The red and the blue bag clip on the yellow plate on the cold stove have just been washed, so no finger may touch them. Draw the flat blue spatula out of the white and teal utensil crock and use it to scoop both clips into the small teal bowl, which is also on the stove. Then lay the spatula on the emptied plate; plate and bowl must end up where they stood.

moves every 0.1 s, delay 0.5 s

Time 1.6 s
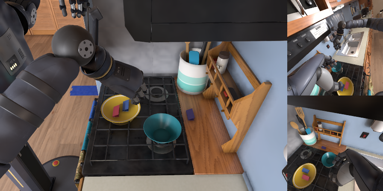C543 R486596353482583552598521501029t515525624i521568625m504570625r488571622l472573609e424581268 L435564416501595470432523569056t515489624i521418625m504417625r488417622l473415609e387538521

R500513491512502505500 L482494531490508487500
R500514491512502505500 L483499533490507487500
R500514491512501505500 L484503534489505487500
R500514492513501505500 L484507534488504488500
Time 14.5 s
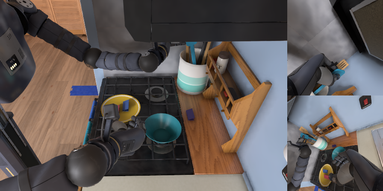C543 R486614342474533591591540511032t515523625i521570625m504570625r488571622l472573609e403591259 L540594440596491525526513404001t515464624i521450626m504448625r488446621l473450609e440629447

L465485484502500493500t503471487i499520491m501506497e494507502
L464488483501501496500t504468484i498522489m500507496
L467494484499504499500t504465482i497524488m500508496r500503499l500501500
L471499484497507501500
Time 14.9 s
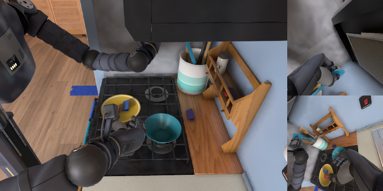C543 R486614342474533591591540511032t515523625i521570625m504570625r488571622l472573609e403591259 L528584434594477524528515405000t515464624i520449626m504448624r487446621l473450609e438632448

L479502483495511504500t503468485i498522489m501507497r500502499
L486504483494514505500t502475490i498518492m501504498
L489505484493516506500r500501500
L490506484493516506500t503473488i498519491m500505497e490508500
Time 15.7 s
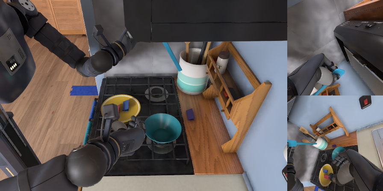C543 R486614342474533591591540511032t515523625i521570625m504570625r488571622l472573609e403591259 L505580418598479504506507400001t515464624i521449626m505448625r488447621l473451609e429641446

L491506484492516506500e491506498
L491505484493517506500e491506499
L491506484493517506500e492505499
L491506484493516507500e493505500
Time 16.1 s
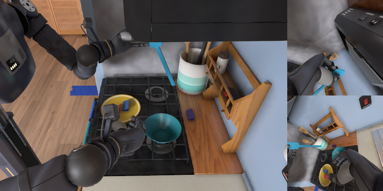C543 R486614342474533591591540511032t515523625i521570625m504570625r488571622l472573609e403591259 L501583411598487483482495402001t516464624i523450626m504448625r487447621l473451609e425644446

L492506484493516507500e497502504
L492506484492516506500e502499513
L492507484492516506500e502499513
L492507484493516506500t503471487i496520491m500505498e498501508
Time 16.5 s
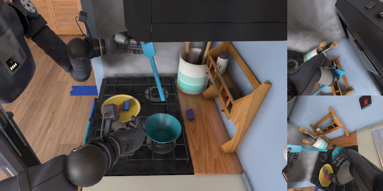C543 R486614342474533591591540511032t515523625i521570625m504570625r488571622l472573609e403591259 L497586403591493460459482410001t516464624i523450626m504448625r487447621l473451609e421647445

L492507484493516507500t502472488i496519491
L492507484493516507500t502474489i497517492m500504498
L492506483493517506500
L493506484493517506500e501499514
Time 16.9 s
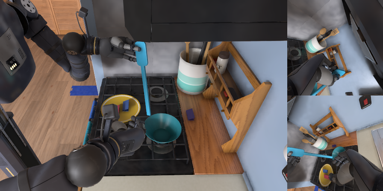C543 R486614342474533591591540511032t515523625i521570625m504570625r488571622l472573609e403591259 L493589395580496440442468425001t516464624i523450626m504448625r487447621l473451609e421647448

L493507485493516506500e506496521
L494507486493514505500t503471487i499520491m500505498l501501499e503497518
L495505489495511504500t504467484i498522489m500506497r501503499
L496502493497507503500t504469485i499521489
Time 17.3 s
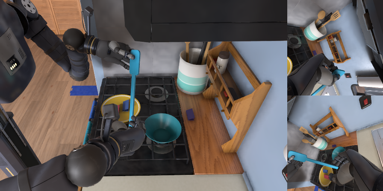C543 R486614342474533591591540511032t515523625i521570625m504570625r488571622l472573609e403591259 L489592385561495421429453448001t515464624i520450626m504448625r487447621l473451609e419648450

L498501496t503474489i499518492m501504498r500502499l500499500
hold
hold
Lm500504498
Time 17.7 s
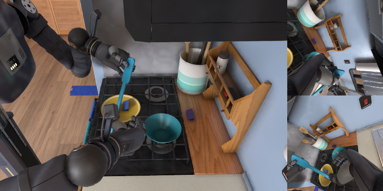C543 R486613342474533591591540511032t515523625i521570625m504570625r488571622l472573609e403591259 L486594380547492412425444465000t515464624i520450626m504448625r488447621l473451608e420647456

Rt500502500r500499500l500499500
R498502502502499502500t500506499i500498500m500499500
R495505505503497503500t500501500i500499500
R492509509505494504500
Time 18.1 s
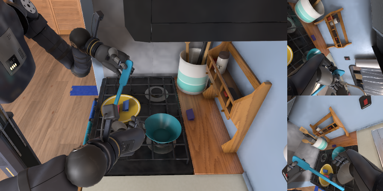C543 R486614342474533591591540511032t515523625i521570625m504570625r488571622l472573609e403591259 L486595379545491411424443467001t515464624i520450626m504448625r487447621l473451608e420648456

R490512513507492506500
R489513515507493506500
R489511516505494505500
R490508516503496503500
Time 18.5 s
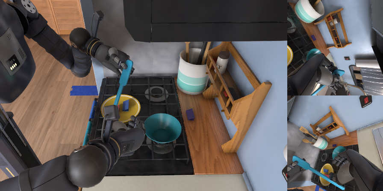C543 R485615343472530591590542514028t515527624i521569625m504569625r488570622l472572609e404592260 L486595379545491411424443467001t515464624i520450626m504448625r487447621l473450608e420648456

R491505517
R492503516e501499500
R493502514e502497500
R496501510500500500500 Ll499500500
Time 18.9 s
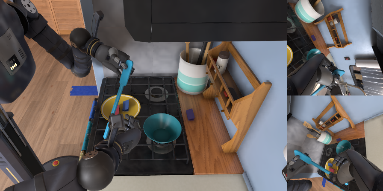C543 R480619349461519590584547527029t515525624i521569625m504569625r488570622l472572609e406597262 L486595379545492411424443467001t515464624i520450626m504448625r487447621l473450608e420648456

R497501507
hold
hold
hold
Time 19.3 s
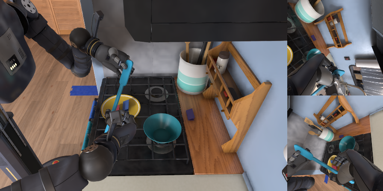C543 R476621355459518589583547529029t515525624i521569625m504569625r488570622l472572609e407597262 L486595379545491411424443467001t515464624i520450626m504448625r487447621l473450608e420648456

Rt500505500i500496500m500496500r500495500l500495500
hold
Rt500505500i500496500m500496500r500495500l500495500
Rt500504500i500496500m500496500r500495500l500495500
Rt500504500i500496500m500496500r500495500l500495500
Rt500504500i500496500m500496500r500495500l500495500
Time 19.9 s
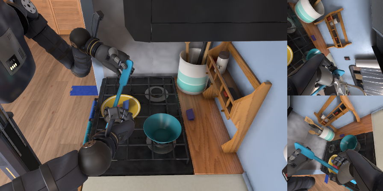C543 R475621357459518589583547529029t515525624i521569625m504569625r488570622l472572609e408598262 L486595379545491411424443467001t515464624i520450626m504448625r487447621l472450608e420648456

Rt500505500i500496500m500496500r500494500l500495500
Rt500505500i500496500m500496500r500494500l500495500
Rt500505500i500495500m500496500r500494500l500495500
Rt500503500i500495500m500496500r500495500l500494500 Lt503472488i499518491r501501500l501500500
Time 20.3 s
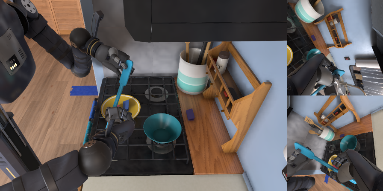C543 R476621357459518589583547529017t515531625i521563625m504563625r488562622l472565609e408598262 L486595379545491411424443467001t515464624i520450626m504448625r487447621l472450608e420648456

Rt500500499i500495500m500495500r500499499 Lt502474489i499518492m500503498
Ri500500499m500495500
Rt500504499i500499500m499500500r500499499l501498500 Lr500502499
Rt501518494i499492497m500498498l500498500 L500500500499500500500
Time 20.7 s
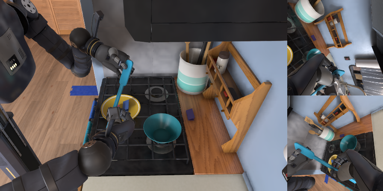C543 R476621357459518589583547529007t515536625i521558625m504558625r487556622l472559609e408598262 L486595379545491411424443467001t515465624i520450625m504448625r487447621l472450608e420648456

Rt503531487i499484494m501494496r501497499
Rt505539480i499479490m501490495r501495498l501498499 Li498517492
Rl501497499 Lm501503499
Rl501497499
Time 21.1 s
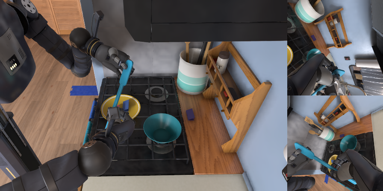C543 R476621357459518589583547529006t515534625i521556625m504554626r487554621l472553609e408598262 L486595379545492411424443467001t515464624i521450626m504448624r488447621l472450608e420648456

L499499500t503473488i498519491m501504498
R500501500500500501500r501495498 Lt503470486i498521490m500505498
Lt504467483i497523488m500506497r500503499
Lt504465482i497524487
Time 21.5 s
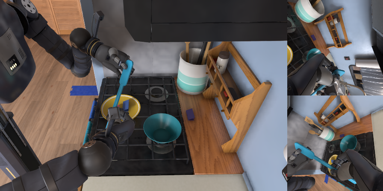C543 R476621357459518589583547529002t515538624i520555625m504554625r488554621l472552609e408598262 L486595379545491411424443468001t515464624i521450626m504447625r488447621l472450608e419648456

Lt502482494i499513495m500503499r500502499
Lt500501500i499500500m501500500r501500500
Lt500502500i499499500m500498500r500498500l500498500
L500499501500500500500t500502500i500495501m500497500r500497500l500497500
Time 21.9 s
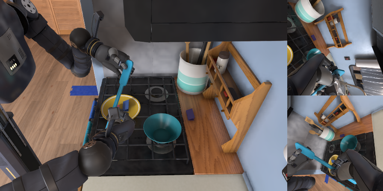C543 R476621357459517589583547529002t515537624i519554625m504554625r488553621l472552609e408598262 L486595379545491411424443468000t515464624i521449626m504447625r487446621l472450608e419648456

Lt500503500i500493501m500496500r500496500l499495500
Lt500507499i500486500m500492500r500492500l498490500
Rt504537481 Lt500512500i500479497m500487500r500491500l500486501
Lt500508500i500480495m500491500r500490500l500486501
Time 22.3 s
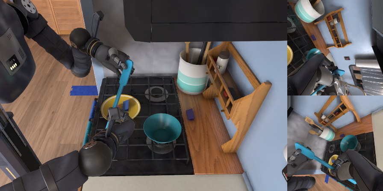C543 R476621357459517589583547529002t515537624i519554625m504554625r488553621l472552609e408598262 L485595379545491411424443468004t515466625i521448626m505446625r488446622l473450608e419648456

Li500490498m499490500r500492500l500490501
Rt504536481i501478489l501500500 Li500500501m500496500r500494500l501493500
Li500504502m500497500r500497500
Li500504501m500501500
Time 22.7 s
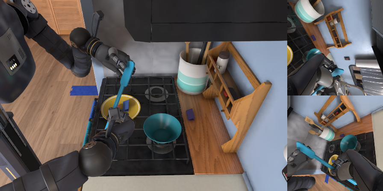C543 R476621357459517589583547529002t515538624i518555625m504554625r488552621l472551609e408598262 L486595379545491411424443468021t515473624i521436626m505437625r487437621l471439609e420648456

hold
hold
R501498497
R503497492t502535481i498478489
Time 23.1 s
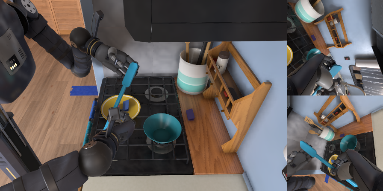C543 R476621357459517589583548529002t516539624i521556626m504554625r488552621l473550609e408598262 L486595379545491411424443468034t515477624i521428625m504429625r487429621l472428609e420648456

R506496485
R507496480 L499501500
R508495478501501501500 L497504504499501503500
R507495480502501503500 L494507509497503505500
R505497486504503507500 L488513517495505509500
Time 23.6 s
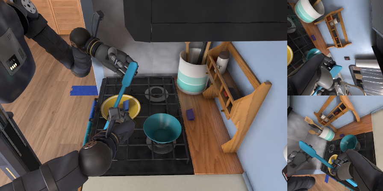C543 R476621356459517589583548529002t516538624i521556626m504554625r488552621l473551609e408597262 L486595379545491411424443468033t515477624i521430625m504430625r487429621l473427609e420648456

R503499493505505511500 L483518524493507512500
R501500498507506513500 L477520529492509513500e470507536
R499501500508507515500 L472521531491510511500e463505544
R499502500508507516500t501535482l501499500 L467521531492512508500e453503548
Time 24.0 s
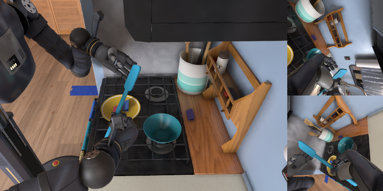C543 R479619348459516590583549529002t516538624i522556626m504554625r488552621l473551609e406596261 L485596380544491411426441469033t515477624i521430625m504430625r487429621l473427609e418648458

R498502500508507515500 L465520530492514503500e447497550
R498502500508507515500 L467516526493514497500e445490549
R498502501508507516500 L471513523495512492500
R499501501508508516500 L478510519498510487500
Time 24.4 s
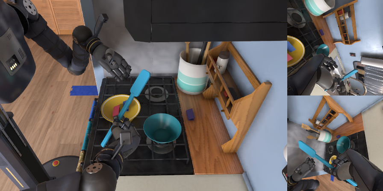C543 R481618345465502594576559528002t516538624i522556626m504554625r488552621l473551609e404596261 L476603391535488407434426484032t515477624i521430625m504430625r487429621l473427609e405652472

R498501500509507515500 L483510515500507484500
R499501500509507515500 L488510513501504482500
R499501500508507515500 L490509512502502481500
R498501501508507515500 L490509511504501481500
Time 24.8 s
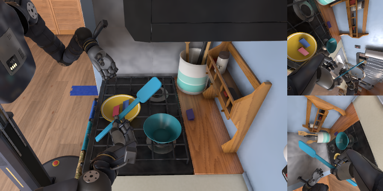C543 R480618345477483596563572528002t516538624i522556626m504554625r488552621l474550609e402597260 L461611403517479404435425505032t515477624i521430625m504430625r487429621l473427609e383648493

R498501501508507515500 L490509510506500481500
R497501501509507515500 L490510510507500482500
R498501500509507515500 L491510510507499482500
R498500501508507515500t500534482 L491510510507498482500
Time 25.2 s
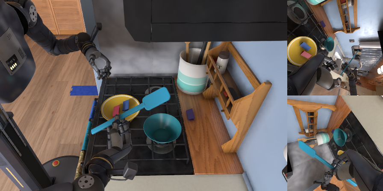C543 R481618345495466594546582532002t516538624i522556626m504554625r488552621l474550609e399596259 L454615410502477403417445511032t515477624i521430625m504430625r487429621l473427609e370641503

R498500501508507515500 L491510509508498482500
R497500501509507516500 L491510508509498483500
R498500501509507515500 L491510508510497483500
R499500502509506515500 L492511509510497483500
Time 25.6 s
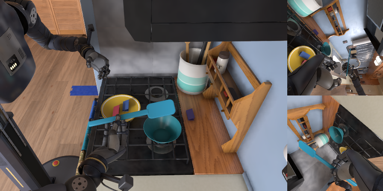C543 R480618345512456589533586539002t516538624i522556626m504554625r488552621l474550609e396595258 L450619414498485401406465507032t515477624i521430625m504430625r487429621l473427609e362635507

R499499502509506515500 L492511509510497484500
R498499502508507515500 L493512508511497484500
R498499502508507515500 L493513508511497484500
R499498503509507515500 L494514508511497484500
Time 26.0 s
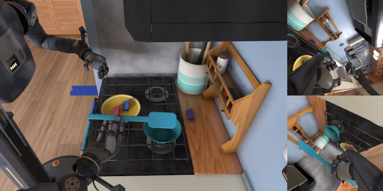C543 R480618345532450580517587547002t516538624i522556626m504554625r488552621l474550609e394594257 L446624418499498400401490501032t515477624i521430625m504430625r487429621l473427609e351636504

R499498503509507515500 L494515508512497485500
R500498503508507515500 L495516508512498485500
R501497504508507515500 L497518508512498485500
R501495505509507515500 L499521506513498486500
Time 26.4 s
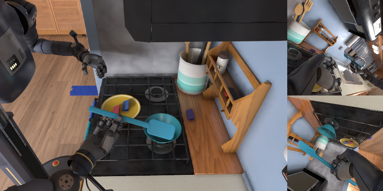C543 R481618346551450570503582557002t516538624i522556626m504554625r488552621l474550609e392592257 L443630422505513401401514497032t515477624i521430625m504430625r487429621l473427609e341638495

R501494505509507515500 L500521504514498487500
R503493505508507515500 L502520502515499487500
R504492505508507516500 L503520500515500488500
R506490506508507515500t499534483i497477489l501499499 L505519499516501489500
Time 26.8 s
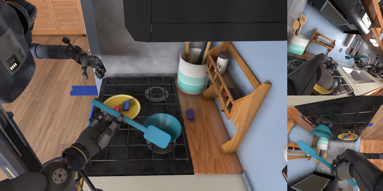C543 R481617346569455557492573567002t516538624i522556626m504554625r488552621l474550609e391591256 L441637425514527405407537497032t515477624i521430625m504430625r487429621l473427609e335641485

R508489508508507515500 L505517498516501489500
R511486509508507516500 L506515498516501489500
R514483509508506516500 L507514498516501490500
R519480510508505516500e523498505 L507513499517501490500
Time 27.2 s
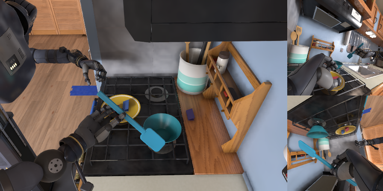C543 R483615348583467544484561578002t516538624i522556626m504554625r488552621l474550609e391591256 L442647427523543413416555505032t515477624i521430625m504430625r487429621l473427609e333643479

R523478512508505516500e528501508 L508512499517501491500
R527475514508504517500 L509510500517501491500
R532470514509504517500 L509509501517501491500
R533468515508503516500 L509509501516501491500
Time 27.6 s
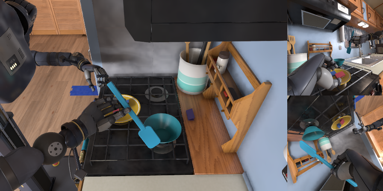C543 R487611351594483531480547586002t516538624i521556626m504554625r488552621l474550608e396592257 L445654427530558424426565520032t515477624i521430625m504430625r487429621l473427609e336645478

R531469515507503514500 L509508502514501492500
R524475512506502511500i499476488r500497499l499500500 L506506502511500494500
R516483508504502507500 L503504501508500496500
R507491503502501503500 L501501500
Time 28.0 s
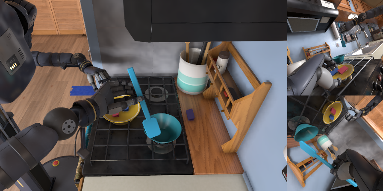C543 R498601356597504524476530592002t516538624i521556626m504554625r488552621l474550608e410591262 L449660427538571441436567538032t515477624i521430625m504430625r487429621l473427609e339646480

hold
hold
hold
R500500500 L501502499t500496500i500504500m500504500r500504500l500504500
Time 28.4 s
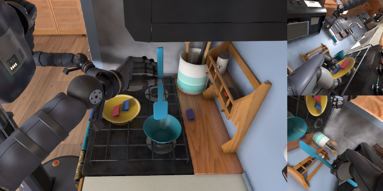C543 R510591361595520521475516595002t516538624i520556626m504554625r488552621l473550609e423590269 L452663428546576454444565551032t515477624i521430625m504430625r487429621l473427609e341646481

L502505499t500495500m500505500r500505500l500505500
L503509498i500504500
L504512496t501493498i500503499
L505511495t500499500i500501500
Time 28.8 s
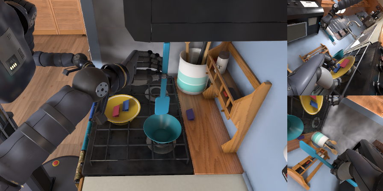C543 R511589362595522521475515596002t515538624i520556626m504554625r488552621l473550609e424590269 L452664428546577456444564553032t515477624i521430625m504430625r487429621l473427609e342647481

Rt499533484 L506510495t500494499i500503500m500502500
L507507493t501488497i500506499m500503499
L507505493t500502501i500499500m500499500
L507503493
